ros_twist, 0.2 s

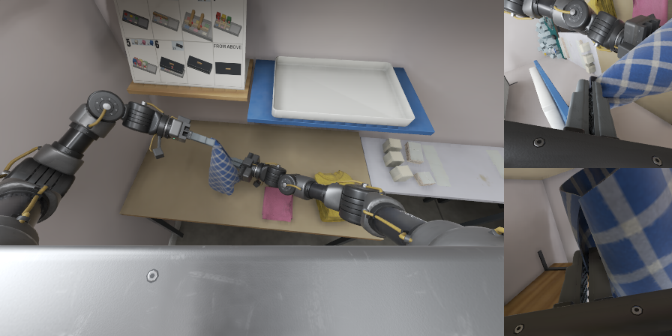R 547 98 938, 42 90 -10, -91 42 0, 4. L 496 134 1126, -8 -89 -44, 50 35 -79, 2. Base. Head 0 60. Camera 117 0 1620, 50 0 -87, 0 -100 0

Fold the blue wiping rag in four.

right_twist: {linear: {x: -0.001, y: -0.001, z: -0.005}, angular: {x: 0.00, y: 0.00, z: 0.00}}
right_gripper: {position: 0.007}
left_twist: {linear: {x: 0.000, y: 0.000, z: 0.000}, angular: {x: 0.00, y: 0.00, z: 0.00}}
left_gripper: {position: 0.005}
cmd_vel: {linear: {x: 0.000, y: 0.000}, angular: {z: 0.00}}
head: {pan: 0.00, tilt: 0.00}
